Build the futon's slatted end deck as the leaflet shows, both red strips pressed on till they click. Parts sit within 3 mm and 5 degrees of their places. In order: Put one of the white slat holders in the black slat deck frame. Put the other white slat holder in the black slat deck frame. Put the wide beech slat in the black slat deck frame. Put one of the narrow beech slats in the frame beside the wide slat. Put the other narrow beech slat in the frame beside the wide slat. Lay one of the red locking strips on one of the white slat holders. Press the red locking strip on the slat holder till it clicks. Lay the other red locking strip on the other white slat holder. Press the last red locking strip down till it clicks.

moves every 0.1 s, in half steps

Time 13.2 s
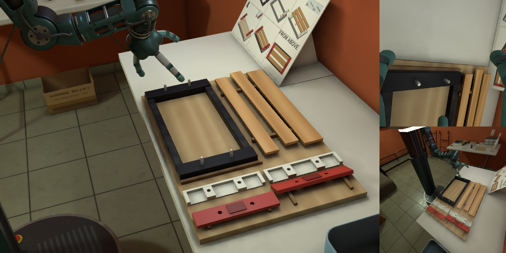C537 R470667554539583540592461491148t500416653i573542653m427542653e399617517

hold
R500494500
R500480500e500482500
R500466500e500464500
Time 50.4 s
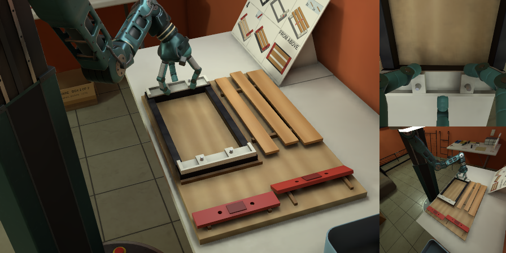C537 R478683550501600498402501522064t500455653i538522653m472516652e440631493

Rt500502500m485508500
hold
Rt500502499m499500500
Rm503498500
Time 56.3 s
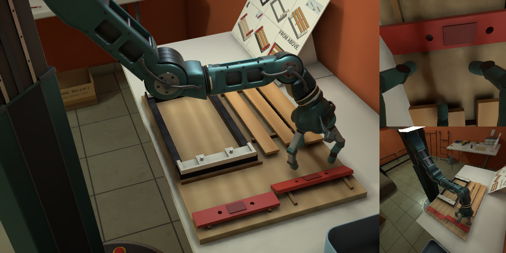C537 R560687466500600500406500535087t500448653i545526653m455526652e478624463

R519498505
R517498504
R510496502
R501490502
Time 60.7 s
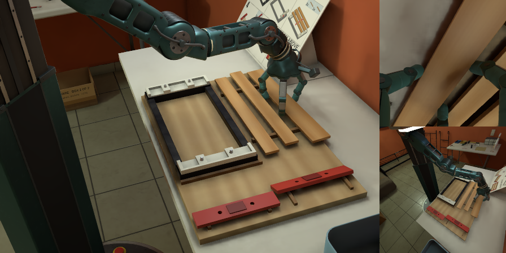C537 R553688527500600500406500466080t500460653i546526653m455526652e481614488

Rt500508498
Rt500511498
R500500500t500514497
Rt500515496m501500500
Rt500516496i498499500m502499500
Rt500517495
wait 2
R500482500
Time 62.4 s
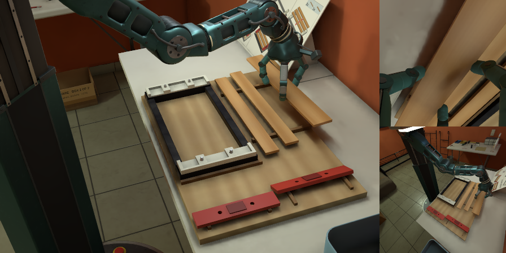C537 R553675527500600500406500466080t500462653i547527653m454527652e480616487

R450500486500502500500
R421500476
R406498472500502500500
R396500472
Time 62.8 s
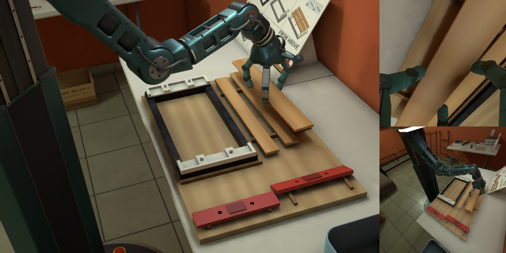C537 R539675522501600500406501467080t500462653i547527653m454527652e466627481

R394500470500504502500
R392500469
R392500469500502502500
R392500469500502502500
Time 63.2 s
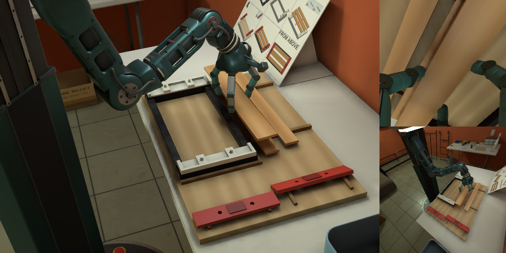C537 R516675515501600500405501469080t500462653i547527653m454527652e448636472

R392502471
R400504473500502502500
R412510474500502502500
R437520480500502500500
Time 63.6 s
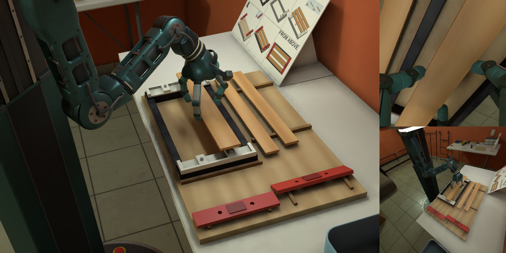C537 R494676509500600500404500470080t500462653i547527653m454527652e432640461

R464526489
R484518496
R496508499500500502500
R500500502
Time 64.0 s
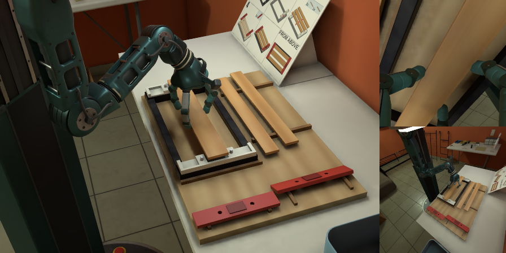C537 R489680507500600500404500471080t500462653i547527653m454527652e428640456

hold
R500498500500500502500
R501500496495502513500
R501500494490502524500
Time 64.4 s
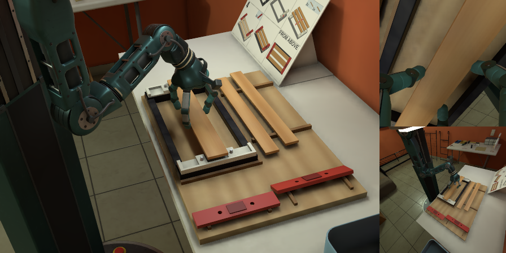C537 R489680507496600498404496471080t500462653i547527653m454527652e430640458

R502502499491500520500
R501506502494500509500
R498506508
R495502511
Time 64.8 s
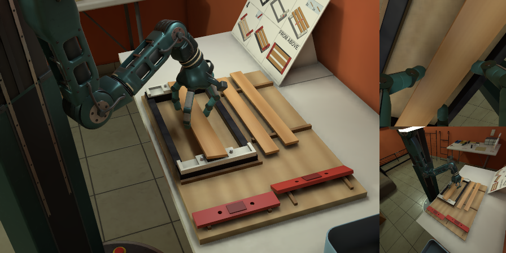C537 R489681507487599493405486472080t500462653i547527653m454527652e434640462

R496504509502500500500
R499506504504500501500
R505506503504500501500
R507504504502500499500
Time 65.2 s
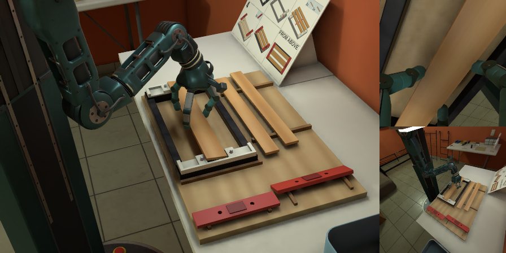C537 R489682508486599495405486472080t500463653i547527653m453527652e434640462

R504504501504500491500
R498506500506500483500t500501500
R496506499507500481500
R496506499504500484500t500503500
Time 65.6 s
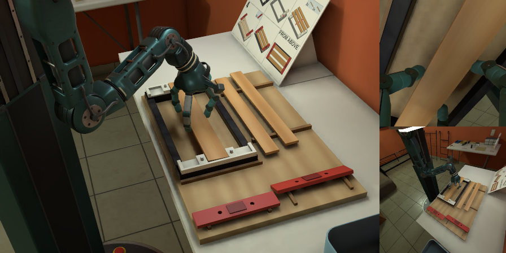C537 R489683508496600499404496471081t500461653i547527653m454527652e430640458

Rt500506499
Rt500509498i499499500
R500502500500500500500t500511497m501499500
hold
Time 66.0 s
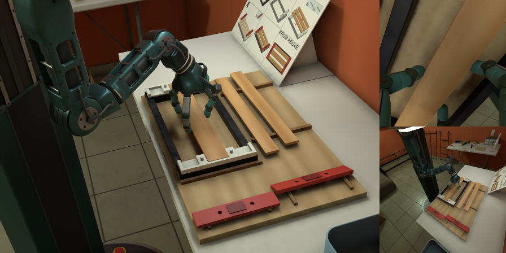C537 R489684508500600499404499471080t500461653i547527653m454527652e428640457

R500500500t500502499
Rt500489500
Rt500472498
Rt500471497
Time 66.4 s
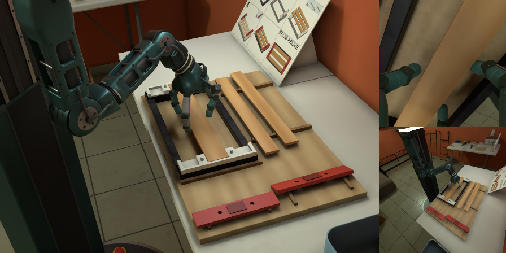C537 R489684508499600499404499471089t500449653i546527653m454527652e428640457

Rt500488499
Rt500505501
Rt500510502
Rt500507501
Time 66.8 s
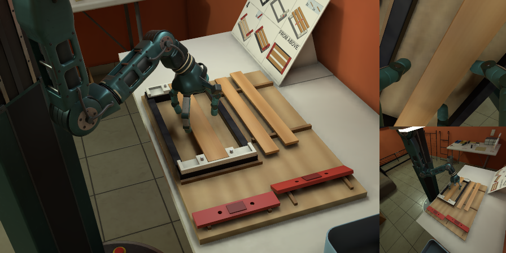C537 R489684508499600499404499471094t500441652i546527653m454527652e428640457

hold
hold
hold
R498500500t500505500i495497500m500500501
R496496499t500510500i491495500m500500501
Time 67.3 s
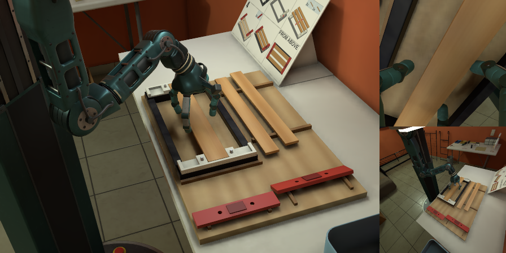C537 R489684508500600499404499471091t500445653i546526653m454527652e428640457

R498470500t500511500i501500500m501500500
R506442501500500498500t500502499i496498499m507496499
R532432512506500491500t500514497i478487494m525485494
R561438521510500484500t500528492i461478485m540477485
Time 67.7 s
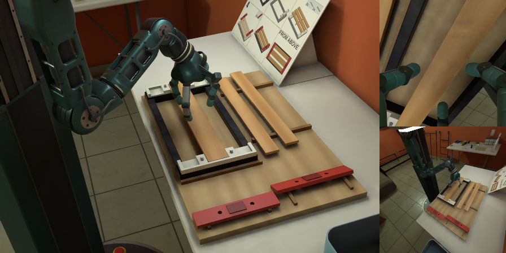C537 R492674509502600501404503471069t500456652i536521652m463521651e430640459

R585460529514500479500t500500501i502501501m498501501
R599486535515500475500t500492503i514508505m487507505
R602500536515498475500t500486504i520512507m480511507
R602502536517498473500t500495501
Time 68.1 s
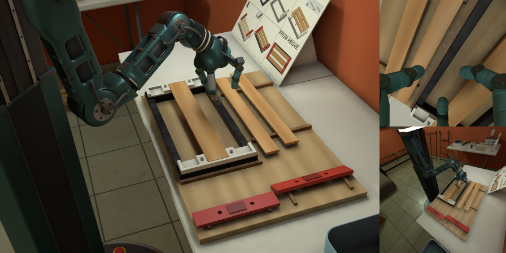C537 R512669516519598512406521472063t500459652i534520652m466520652e438639465

R600502535517498473500
R595502534515500473500i501501500m499501500
R582502529514500477500
R563502522511500482500
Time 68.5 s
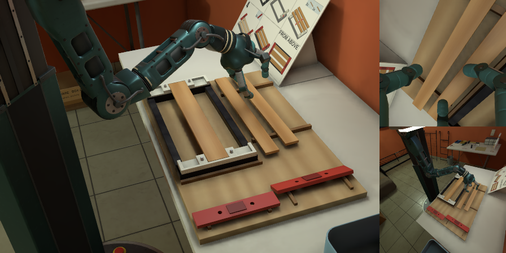C537 R532669524535591522412540475069t500457653i537522653m463522653e444638469

R534502513507500489500
R511500505
hold
hold
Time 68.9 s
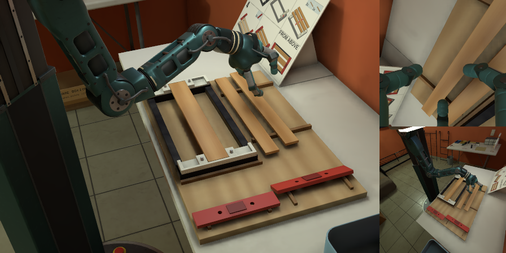C537 R537669526540588525414545476069t500457653i537522653m463522653e446637469

hold
hold
R502512500493500511500
R502522500486500523500
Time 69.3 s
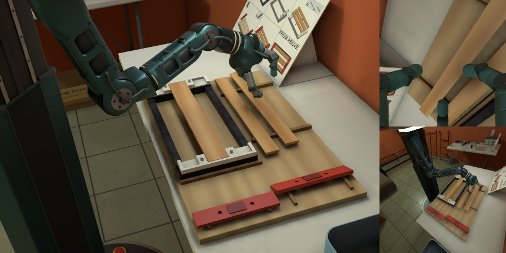C537 R537671526535591522412540475069t500457653i537522653m463522653e447637470

R503532503479500534500
R505542503473498541500
R505548503473498543500
R504548501478500538500
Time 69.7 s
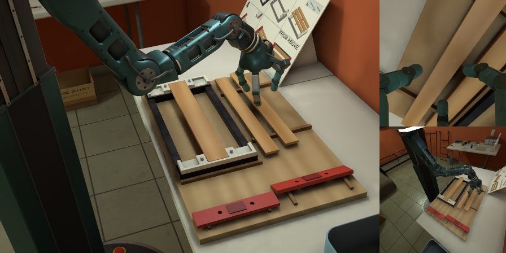C537 R537680526507600504405508470069t500457653i537522653m463522653e460631479

R500544500486500523500
R498536500
R500520500
R502506500
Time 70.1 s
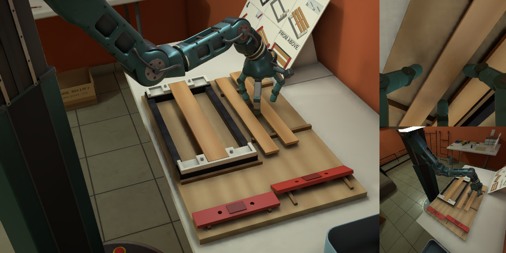C537 R537686526500600500405500470070t500457653i537522653m463522653e466627483

hold
R498504500
R498508500
R498510500
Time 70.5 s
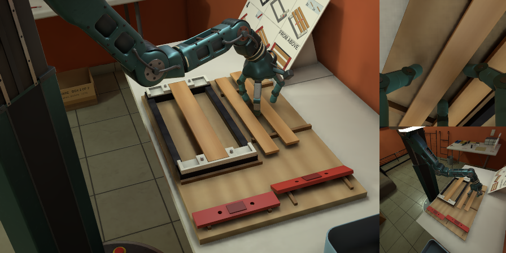C537 R537688526500600500405500470070t500457653i537522653m463522653e465627483

R498508500
hold
R500500500
hold
Rt500511500
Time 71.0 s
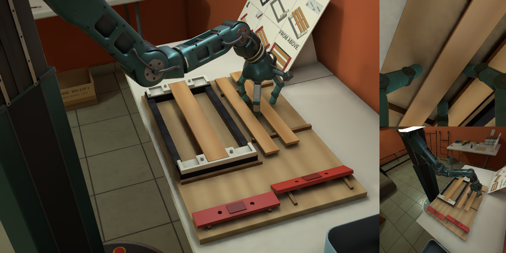C537 R536688526500600500405500470069t500458653i537522653m463522653e465627483

Rt500516500
hold
Rt500507500
Rt500508499
Rt500510498
Rt500511496
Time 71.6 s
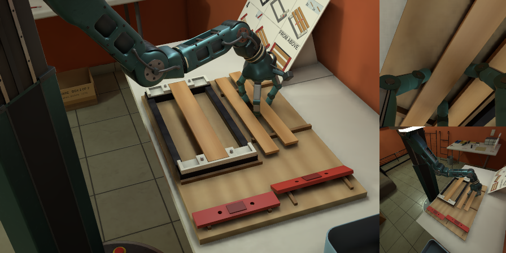C537 R536688526500600500405500470061t500472654i538522653m462522653e465627483

Rt500511495m501500500
Rt500512494i498499500m502499500
Rt500512493i498499499
hold
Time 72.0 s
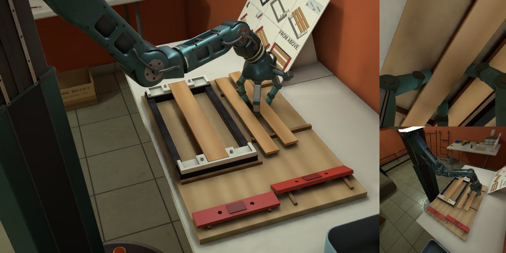C537 R536688526500600500405500470061t500472652i538522653m462522653e465627483

hold
hold
R500482500
R500462500
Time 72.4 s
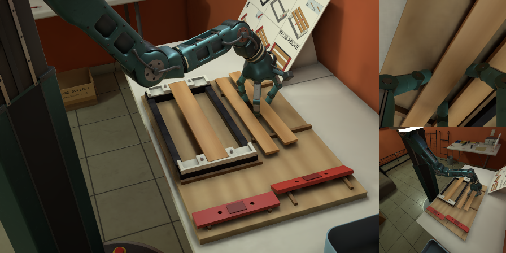C537 R536687526500600500405500470061t500473651i538522652m461522653e465627483

R500442500
R500434500
R500454500
hold
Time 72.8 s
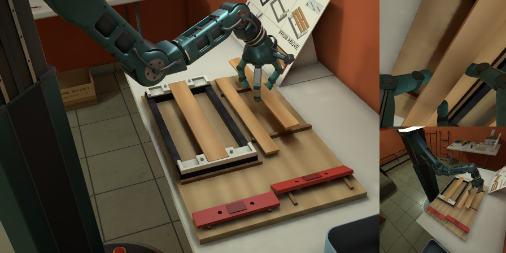C537 R536676526501600500405501470061t500473651i538522652m461522653e466627483

hold
hold
R483498494
R463498485500502500500
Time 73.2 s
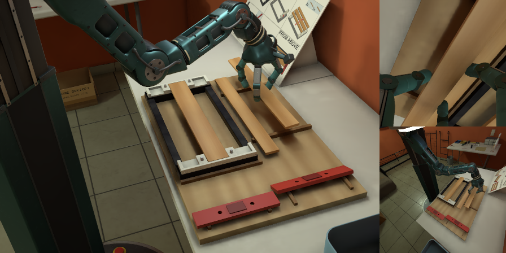C537 R535675525500600500405500470061t500473651i538522652m461522653e465628482

R442500475
R429500470
R419500468
R417500467
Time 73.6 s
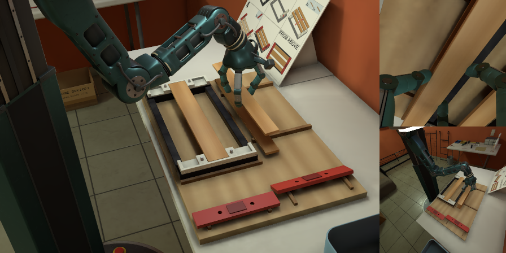C537 R521675519501600500404501470061t500473651i538522652m461522653e453634475

R423506469500502502500
R437512472
R457520483
R476524490
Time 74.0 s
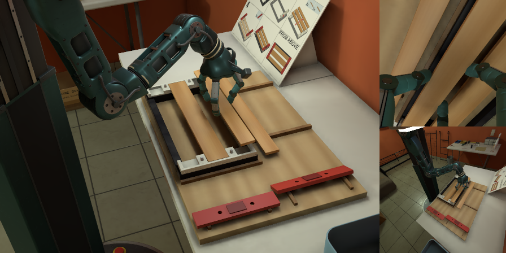C537 R508678513500600500404500471061t500473651i538522652m461522653e442638468

R491518496
hold
hold
hold
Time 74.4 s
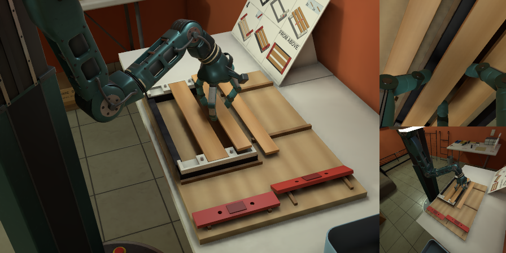C537 R506680513500600500404500471061t500473651i538522652m461522653e440639467

R503498497493500521500
R506500493486500538500
R507502498488500532500
R504506501494500515500
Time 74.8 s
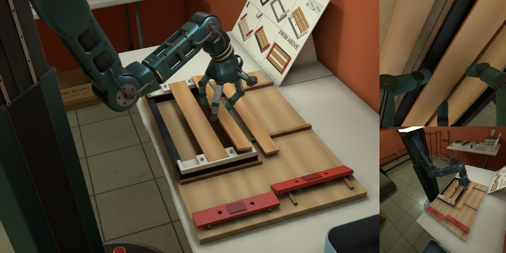C537 R507681512480598492406479472061t500473651i538522652m461522653e449636472

R498504508497500503500
R493502511
R496502509502500499500
R501506504506500501500
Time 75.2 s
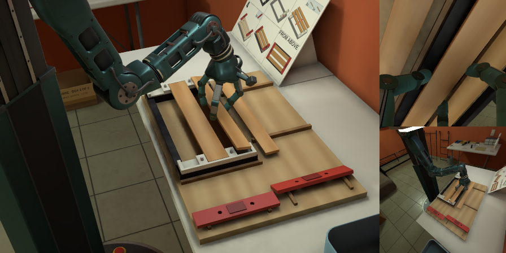C537 R506682513480598493406479472061t500473651i539522652m462522653e450636474

R505506503
R508504502502500499500
R504504501504500484500
R500506500507500473500t500500503
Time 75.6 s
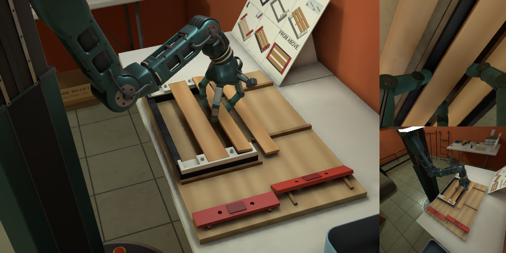C537 R507683513486599495405485471061t500473651i539523652m461522653e449636472

R497508497509500473500t500499504
R499506498507500479500t500500505
Rt500503502
R502502500t500506499
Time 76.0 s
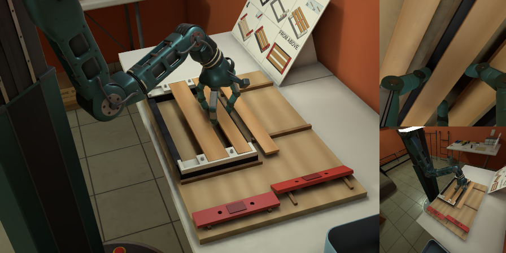C537 R507684513498600500404498471062t500471656i538522652m462522653e441639467

Rt500507495
hold
Rt500487500
Rt500473501
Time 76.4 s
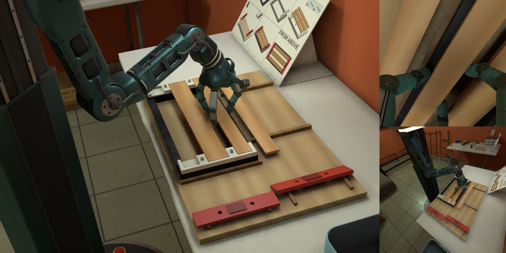C537 R507684513498600499404498471066t500465654i538522652m462522653e441639467

Rt500471501
Rt500483499
Rt500500499
Rt500506500
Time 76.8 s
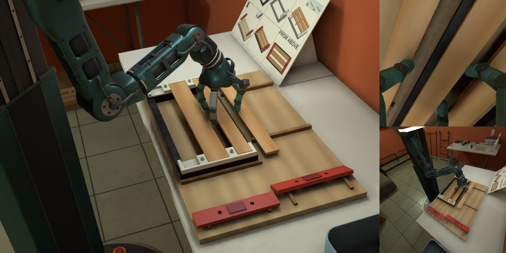C537 R507684513498600499404498471079t500445654i538522652m462522653e441639467

Rt500506500
hold
hold
hold
R500498500
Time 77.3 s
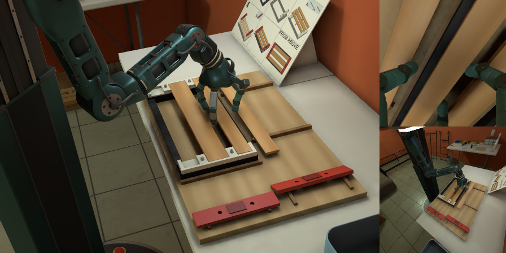C537 R506684513498600499404498471076t500449654i538522652m462522653e441639467

R496494499
R496470499
R500444498500504498500t500501500
R512432503504518493500t500503500
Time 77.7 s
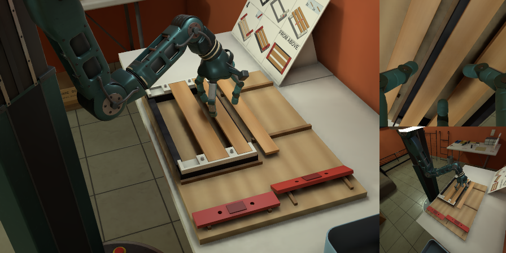C537 R507676513499600500404500474073t500450654i537521652m463521653e441638468

R521436505509534488500t500504499
R529458507512546484500t500504499
R531486508515552483500t500503499
R531500508518552484500t500502499
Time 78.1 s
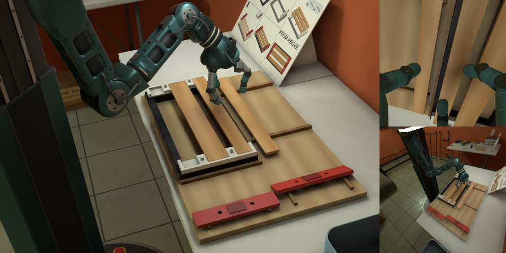C537 R513669515512599508401512508070t500454653i537521652m463521653e443638470

R533502510520552484500
R533500510522552485500
R533500508524550485500
R533500508526548488500
